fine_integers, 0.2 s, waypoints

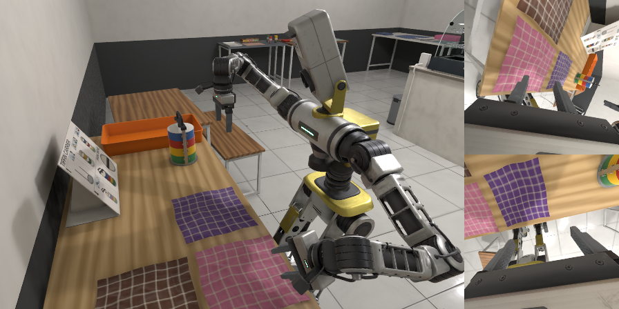R 347 -206 332, 0 0 -100, 0 -100 0, 110. L 393 358 196, 29 -66 -69, 12 -69 71, 50. Base. Camera 673 785 760, -30 -83 -48, -94 34 0
34677,-20597,33173,31414,6,14,11000,39301,35792,19593,23318,2852,2920,4960,0,0,0

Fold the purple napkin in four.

34705,-20612,33122,31417,1,0,11000,41251,30987,16977,22085,1538,2403,4960,6,-3,-2
